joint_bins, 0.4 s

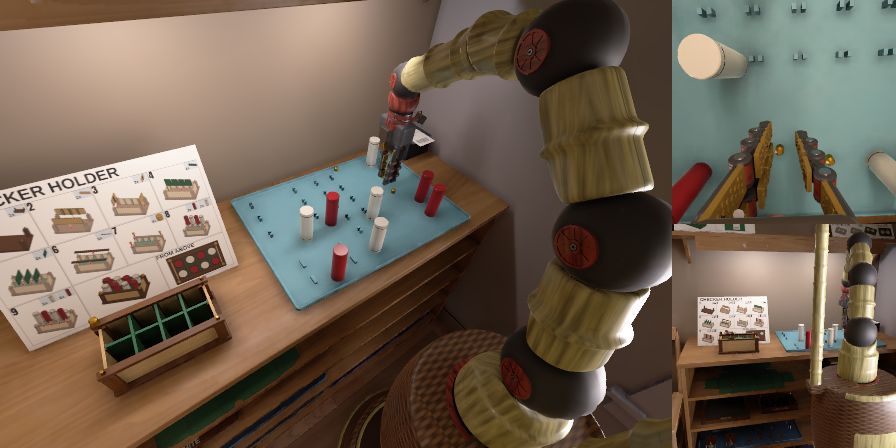R joints 15 17 25 79 1 58 -109, 635 -160 890, 0 1 -100, 100 7 0, 26. Torso joints 70. Base. Camera 58 383 1458, 58 -38 -72, -49 -87 7

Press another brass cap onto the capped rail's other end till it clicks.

141 134 132 127 128 119 115 50 128 128 128 128
